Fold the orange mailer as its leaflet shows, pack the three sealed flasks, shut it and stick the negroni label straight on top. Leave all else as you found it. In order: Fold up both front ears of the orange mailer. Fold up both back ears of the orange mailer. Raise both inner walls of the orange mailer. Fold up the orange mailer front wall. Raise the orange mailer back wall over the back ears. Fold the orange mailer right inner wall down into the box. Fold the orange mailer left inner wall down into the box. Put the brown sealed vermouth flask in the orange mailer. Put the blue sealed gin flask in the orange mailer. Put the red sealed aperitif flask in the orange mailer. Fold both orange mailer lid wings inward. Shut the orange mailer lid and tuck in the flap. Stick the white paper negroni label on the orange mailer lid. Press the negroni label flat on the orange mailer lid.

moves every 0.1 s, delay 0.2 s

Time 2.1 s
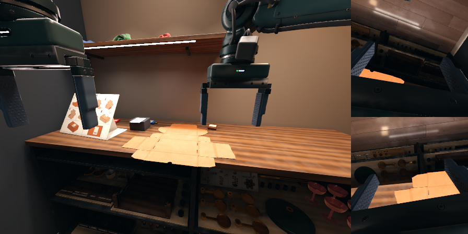C514 R531522317500600499400500508110e579484262 L452514294500600500400500508110e397489252 E504515

hold
R500498500 L500498500
R500493500e500493500 L500493500e500493500
R500487500e500485500 L500487500e500486500
R500481500e500481500 L500481500e500481500
R500476500e499480500 L500476500e501479500
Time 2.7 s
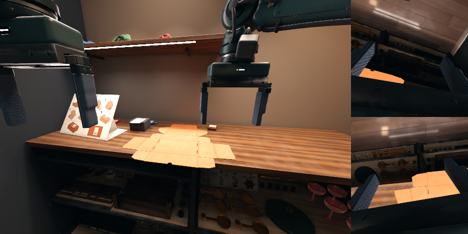C514 R531522317500600499400500508110e579484262 L452514294500600500400500508110e397489252 E504515

R500474500e498479500 L500474500e502478500
R500477500e499480500 L500478500e501479500
R500480500e500480500 L500480500e500480500
R500481500e501480500 L500480500e500480500
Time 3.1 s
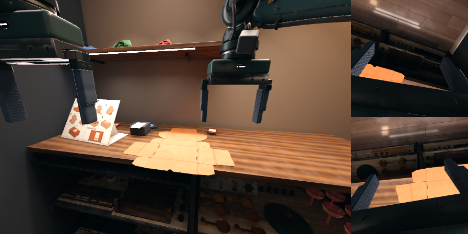C514 R531520317500600499400500508110e578484262 L451512294500600500400500508110e397488252 E504515

R500480500e501480500 L500480500e500480500
R500480500e500480500 L500480500e500480500
R500481500e500480500 L500481500e500480500
R500482500e501480500 L500482500e499480500
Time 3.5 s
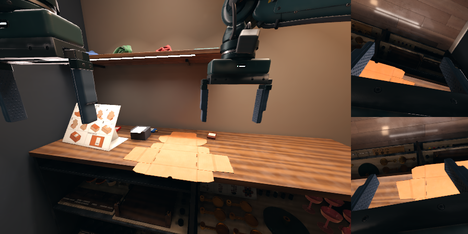C514 R531520317500600499400500508110e579484262 L451512294500600500400500508110e398488252 E504515

R500480500e500479500 L500480500e499480500
R500480500e500479500 L500480500e500480500
R500480500e500480500 L500481500e500480500
R500484500e501481500 L500484500e499481500
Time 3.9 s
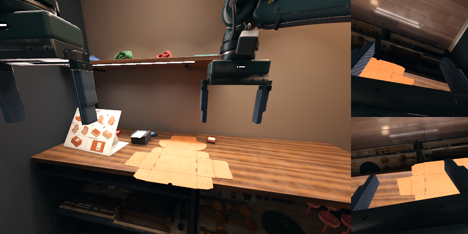C514 R531520317500600499400500508110e579485262 L451513294500600500400500508110e397489252 E504515

R500490500e502484500 L500489500e497485500
R500496500
hold
hold
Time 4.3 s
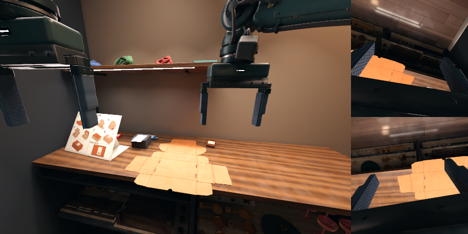C514 R531522317500600499400500508110e579484262 L452515294500600500400500508110e397489252 E504515

hold
hold
B501501500
B507504498
B517510495
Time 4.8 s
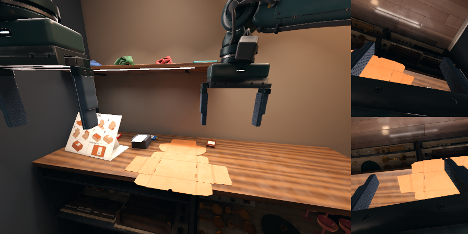C514 R530522317500600499400500508110e579484262 L451514294500600500400500508110e397489252 E504515

B529516491
B539522488
B546526486
B551529484
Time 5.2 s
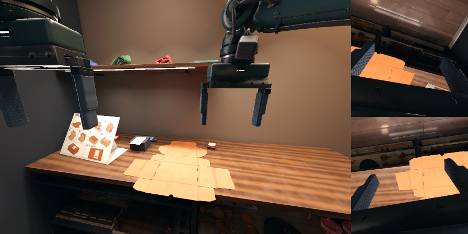C514 R530522317500600499400500508110e579484262 L451514294500600500400500508110e397489253 E504515

B553530483
B553530483
B550529485
B544525487
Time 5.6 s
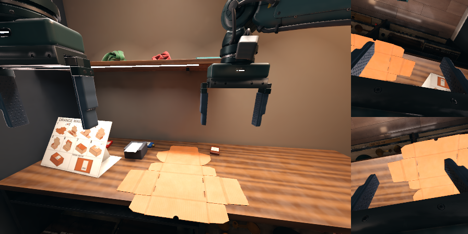C514 R531522317500600499400500508110e579484262 L451514294500600500400500508110e397489252 E504515

B536520489
B527515491
B516509494
hold
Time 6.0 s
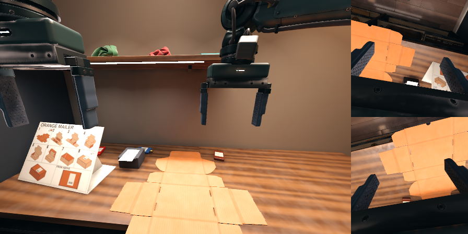C514 R531522317500600499400500508110e579484261 L451515294500600500400500508110e397489252 E504515

hold
hold
hold
hold
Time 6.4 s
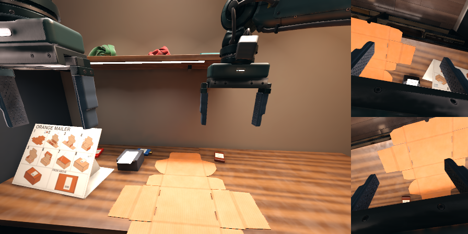C514 R530522317500600499400500508110e579484262 L451514294500600500400500508110e397489253 E504515

hold
hold
E500504
E499524
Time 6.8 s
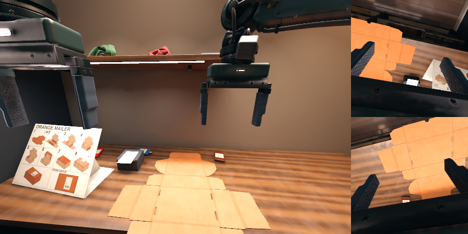C514 R531522317500600499400500508110e579484262 L451514294500600500400500508110e397489252 E504515

E497553
E496581
E495592
E496582
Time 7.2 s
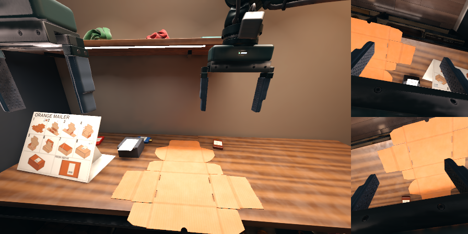C528 R529516318500600499400500506110e579479264 L451509294500600500400500506110e396483252 E504528

E497553
hold
hold
hold
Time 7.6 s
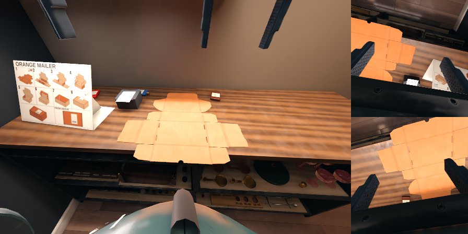C541 R528511321500600499400500505110e578473267 L450504296500600500400500505110e396478252 E503541

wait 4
L499500500500499500500
L497500501501498499500
L495500502501496498500
L492499503502493497500e493503492
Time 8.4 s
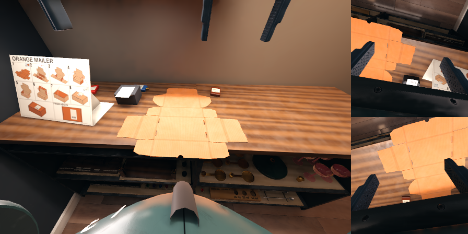C541 R528511321500600499400500505110e578473267 L449503296500600500400500504110e395478252 E503542

L488499504503490495500e491505488
L486500504503488494500e488508487
L483500505503486493500e486510486
L481500506504484491500e485511484
